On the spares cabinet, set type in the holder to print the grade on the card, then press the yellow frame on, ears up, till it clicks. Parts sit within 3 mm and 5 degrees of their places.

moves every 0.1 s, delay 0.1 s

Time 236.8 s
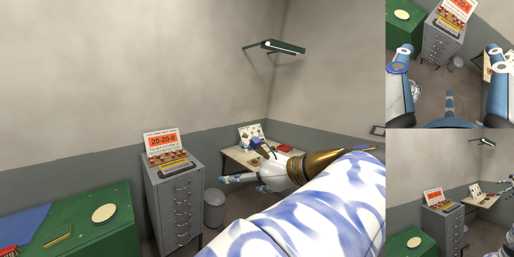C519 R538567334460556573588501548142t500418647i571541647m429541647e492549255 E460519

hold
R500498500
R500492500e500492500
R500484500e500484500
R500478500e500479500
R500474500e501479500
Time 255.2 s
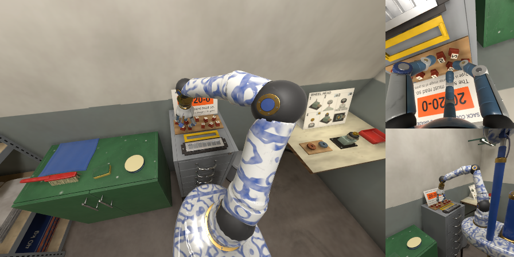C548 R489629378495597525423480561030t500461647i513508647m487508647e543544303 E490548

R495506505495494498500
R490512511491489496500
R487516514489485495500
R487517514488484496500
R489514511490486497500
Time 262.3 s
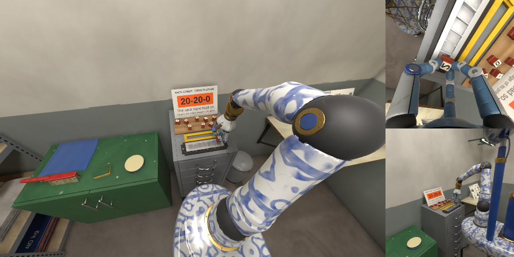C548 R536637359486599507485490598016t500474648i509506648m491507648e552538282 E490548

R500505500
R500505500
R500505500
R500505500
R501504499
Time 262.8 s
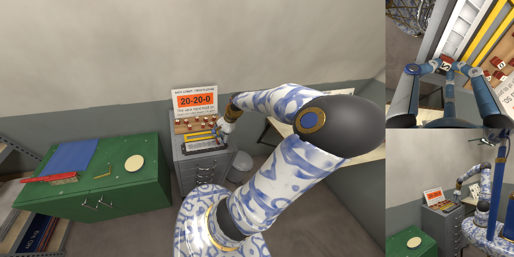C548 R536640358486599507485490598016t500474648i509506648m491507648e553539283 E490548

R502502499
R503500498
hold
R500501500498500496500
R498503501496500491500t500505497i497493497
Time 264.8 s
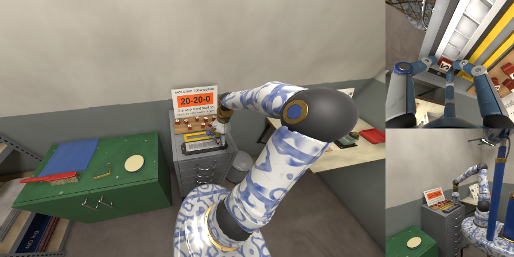C548 R535645358501600500484500599030t500461647i513508648m487508648e552541291 E490548

hold
hold
R500494500
R499487502
R493482512500502500500e502501504
R486483525500505500500
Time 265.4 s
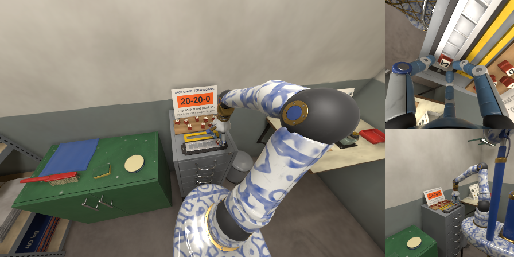C548 R535641359501600500485500599031t500460647i513507647m487507647e551540290 E490548

R480491537500508501500
R475498546500509501500
R474502546500509500500
R475503544501509500500
R479502537501507500500e493522534
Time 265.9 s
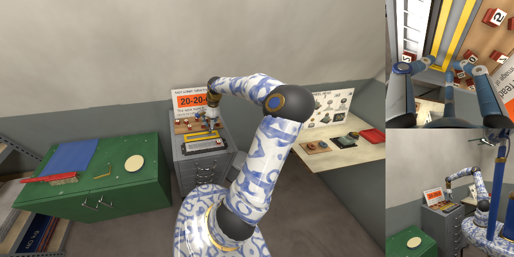C548 R523638380500600499500501600031t500460647i513507647m487507647e552549307 E490548

R483501529501506500500
R489501520501504500500
R493501512501502500500
R496501506501501500500
R499500502
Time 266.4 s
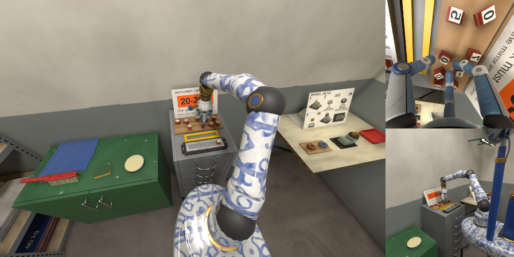C548 R516639393500600499508501600031t500460647i513507647m487507647e549557321 E490548

hold
hold
hold
hold
hold
R501506499
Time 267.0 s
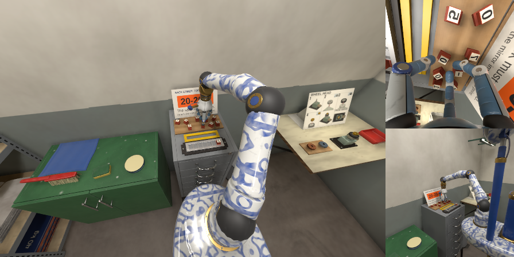C548 R516639393500600500508500600031t500460647i513507647m487507647e548557321 E490548

R501512498
R501514499
R501512499
R500507500
R500502500
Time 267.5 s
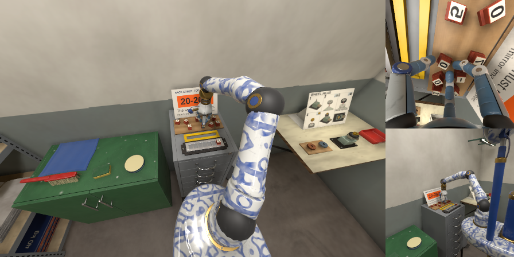C548 R516645392500600500508500600031t500460647i513507647m487507647e549558322 E490548

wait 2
Rt500505501i497498500m503498500
hold
Rt500506501i497498500m503498500
Rt500507500i497498500m503498500
Rt500507500i497498500m503498500
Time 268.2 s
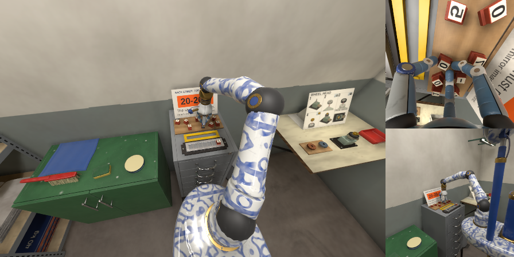C548 R516645392500600500508500600023t500465648i511506647m489506647e549558322 E490548

Rt500508499i497499500m503499500
Rt500508499m503499500
Rt500509498i496498499m504498499
Rt500510497i496496498m505496497
Rt500511496i496494497m505494496
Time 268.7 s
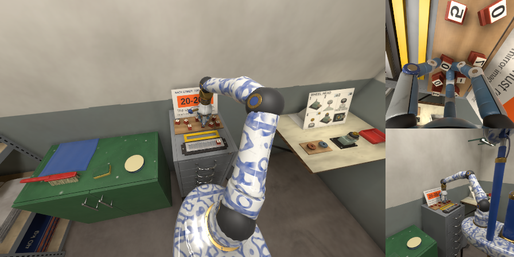C548 R516645392500600500508500600016t500473648i508506648m492506648e549558322 E490548

Rt500512496i496492497m504492497
Ri496491496m504491496
R500499500
R500493500
R500485498501500501500
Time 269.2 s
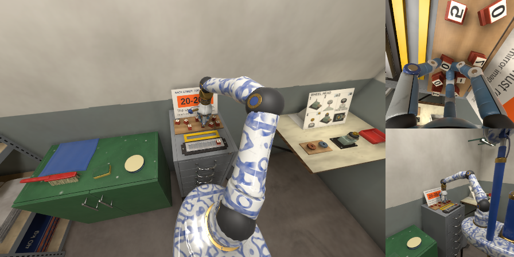C548 R516645392500600500508500600014t500473648i508505647m493505647e549558322 E490548

R504477488501498502500
R509473476501495503500
R515480461503491504500e514473456
R519491450504489505500e514471444
R521497445504488506500
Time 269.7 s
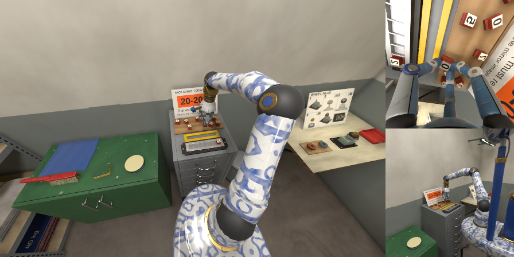C548 R520634383496600503501497600014t500473648i508505647m493505647e552549308 E490548

R519500448503489506500
R516506457502491505500
R512510468501493503500
R507512482500496502500
R502511494
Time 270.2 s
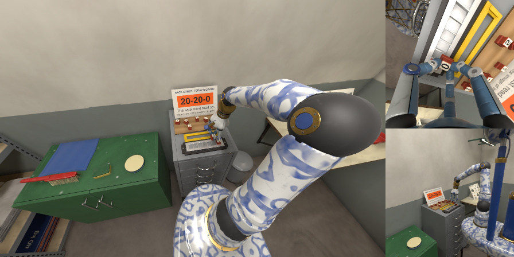C548 R528636359486599508483489598014t500473648i508505647m493505647e550538282 E490548

R500507499
hold
R500500500
hold
hold
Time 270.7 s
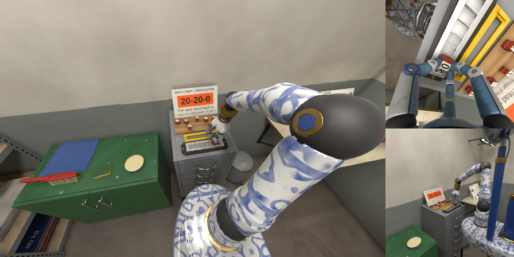C548 R529639357485599508482490598014t500473648i508505647m493505647e551538282 E490548

hold
hold
R501501500
R502503500499501500500
R503504500498501500500
R503504501498501500500
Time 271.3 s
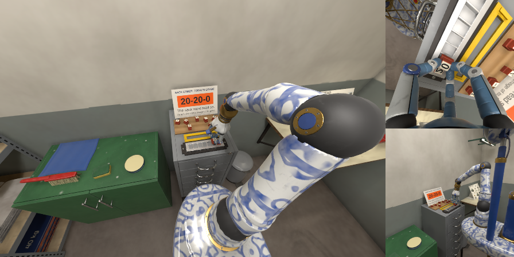C548 R529640357485599507483491598014t500473648i508505647m493505647e551538283 E490548

R501505500
R501504499
R502501499
R502500499
R502500499
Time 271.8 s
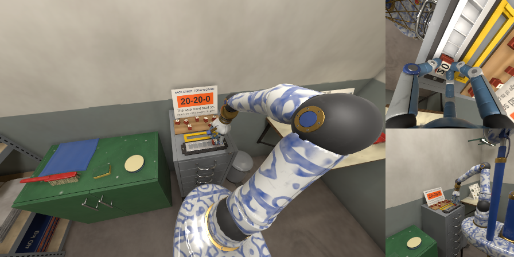C548 R530641357485599505484492598014t500473648i508505647m493505647e553539284 E490548

R500501500498500496500
R498503501496500491500
R496504502495500490500
R497504502496500492500
R498504501497500494500
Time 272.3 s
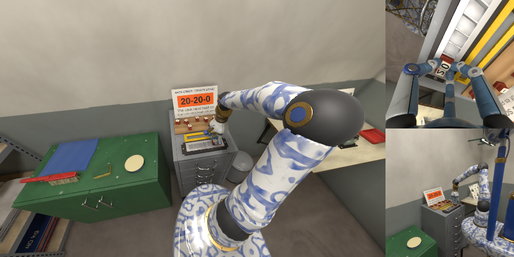C548 R530643357496600500483499599014t500473648i508505647m493505647e552540288 E490548

R498505501
R499504501
R500502500
hold
hold
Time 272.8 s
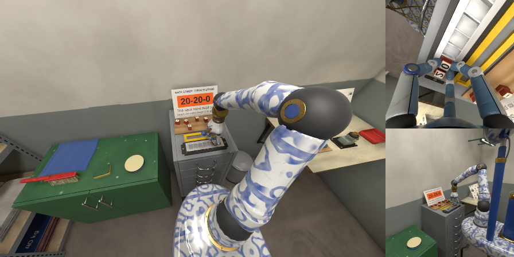C548 R529645358500600498484502599014t500473648i508505647m493505647e551541292 E490548

Rt500501499i503502500m497502500
Rt500496499
Ri503501500m497501500
Rt500496499i504501500m496500500
Rt500494500i504501500m496501500
Rt500493500i502501500
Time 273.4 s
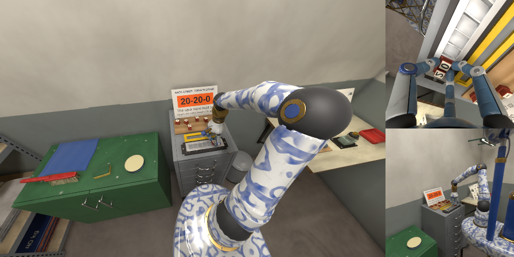C548 R529645358500600498484502599022t500469647i511507647m489507647e551541292 E490548

Rt500493500
hold
Rt500498500
hold
hold
R500492500
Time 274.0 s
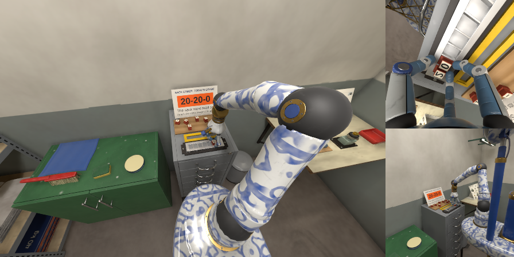C548 R529645358500600498484502599031t500460647i513508647m487508647e551541292 E490548

R499484503
R496481518500498500500e507505510
R493485537500495500500
R490492554500494500500
R488499560501493500500
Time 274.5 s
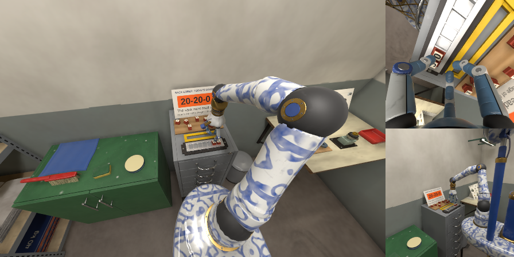C548 R527638366500600498480502598031t500460647i513508647m486508647e553543297 E490548

R487503560502493500500
R488504559502493500500
R490503552502494500500e492534542
R492503541502495500500
R494502528
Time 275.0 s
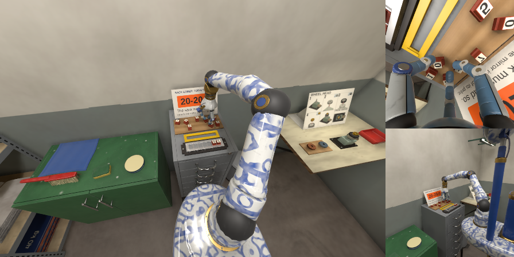C548 R522638396499600498468501595031t500460647i513508647m486508647e553561323 E490548

R496501518502498499500
R498500510
hold
hold
hold
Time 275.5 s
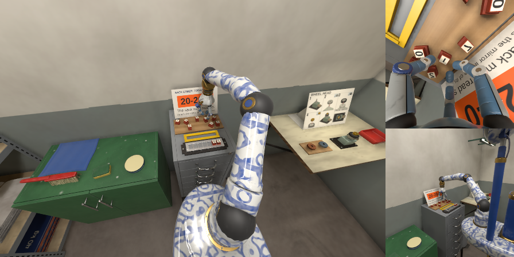C548 R520639405500600500465500594031t500460647i513508647m486508647e549567330 E490548

hold
hold
hold
R500506500500501500500
R501513500
R501515500500501501500
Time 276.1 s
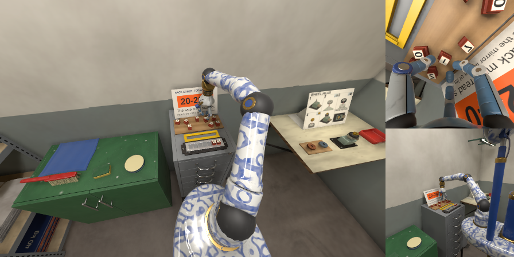C548 R520640405500600500466500594031t500460647i513508647m486508647e549567330 E490548

R501512500
R500507500500500500500
hold
hold
hold
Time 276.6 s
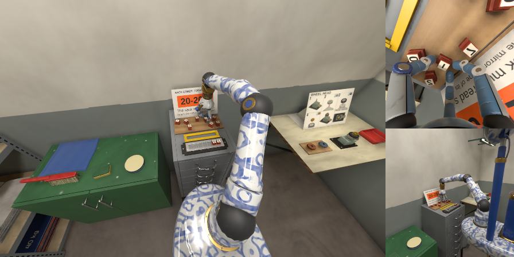C548 R520645405500600500466500594031t500460647i513508647m486508647e550569331 E490548

Rt500506501i497498500m503498500
hold
Rt500506500i497498500m503498500
Rt500507500i497498500m503498500
Rt500507500i497498500m504498500
Rt500507499
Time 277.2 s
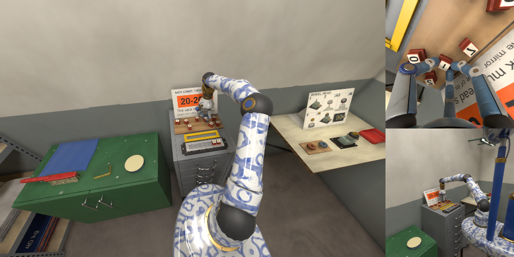C548 R520645405500600500466500594019t500469648i509505647m490506647e550568331 E490548

Rt500509498i497498499m503498499
Rt500510498i496497498m504497498
Rt500510497i495496497m506495497
Rt500511496i495494496m505493496
Rt500512496i495492496m504492496
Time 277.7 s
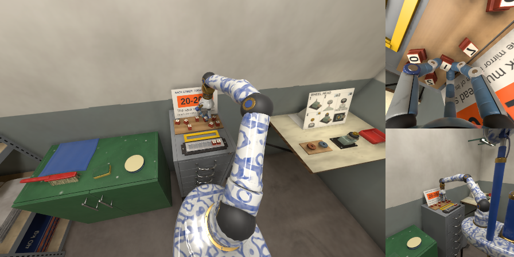C548 R520645405500600500466500594015t500474648i508506647m492506648e550568331 E490548

Ri496491496m504491496
hold
R500493500
R500485498
R501477488500501501500
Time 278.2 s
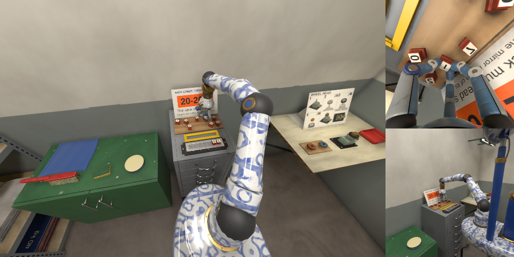C548 R520643405500600500466500594014t500473648i508505647m492505647e550568330 E490548

R502474476501502502500
R503480460502504504500e517467462
R504490447502505505500e518463450
R505497441502505505500e512464445
R504499440501506505500
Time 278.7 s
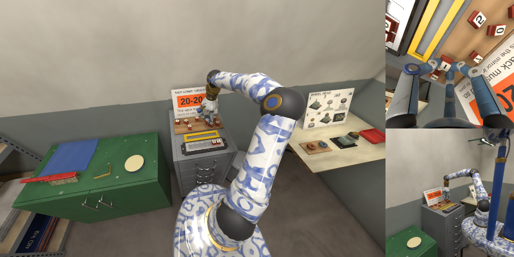C548 R521634386494600504472494596014t500473648i508505647m492505647e555554314 E490548

R504499442501506506500
R504500446501505506500
R503505455500504504500
R502509467499503503500e487490471
R501512482
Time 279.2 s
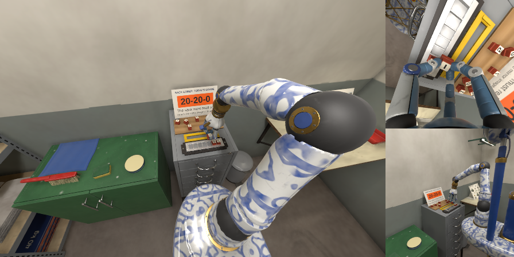C548 R523635359487599509482489598014t500473648i508505647m492505647e550538284 E490548

R501511493
R500507499
hold
hold
hold
hold
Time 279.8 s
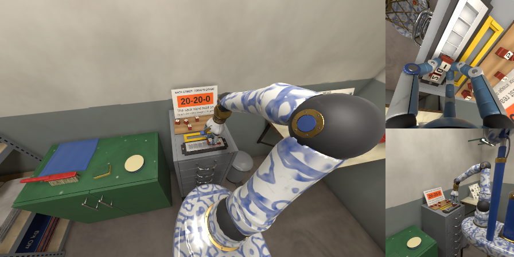C548 R523639356485599508482490598014t500473648i508505647m492505647e550538282 E490548

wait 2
R500501500499500500500
R500503501498501500500
R500504502497502499500
R500505501
R501505500
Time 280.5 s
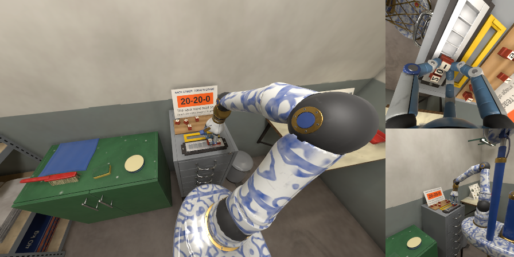C548 R523640356486599505484493598014t500473648i508505647m492505647e551539284 E490548

R502503499
R502501499
R502500499
R501500499499500498500
R499501500497500494500
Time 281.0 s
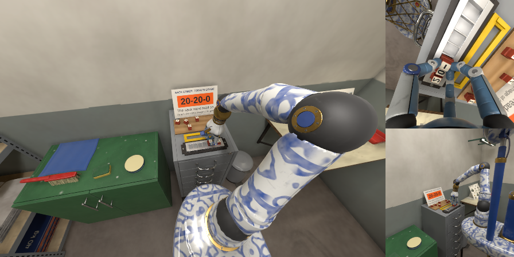C548 R524641356487599505484493598014t500473648i508505647m492505647e552539285 E490548

R497503502495500491500
R496505502495500491500
R497505502496500493500
R497504501498500495500
R499504500
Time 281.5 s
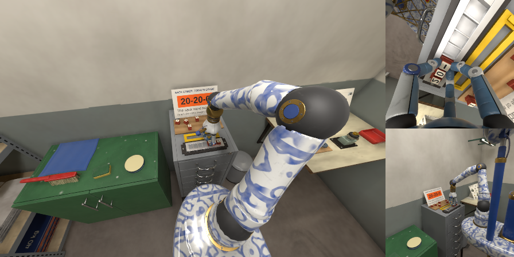C548 R523644356500600497484503599014t500473648i508505647m492505647e550541292 E490548

R499503500
R500501500
R500500500
hold
Rt500505498i501499499m499499499
Rt500495499i503502500m497502500
Rt500496499
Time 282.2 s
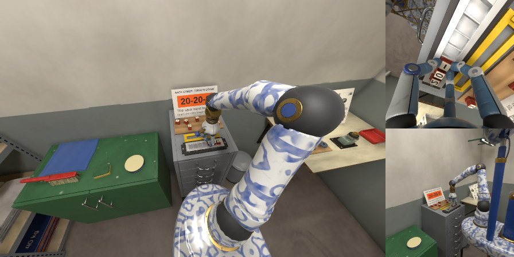C548 R522645356501600497484503599015t500473648i508505647m492506647e550541294 E490548

Rt500496499i504501500m496501500
Rt500494499i504501500m497501500
Rt500493500i503501500
Rt500493500
Rm499500500
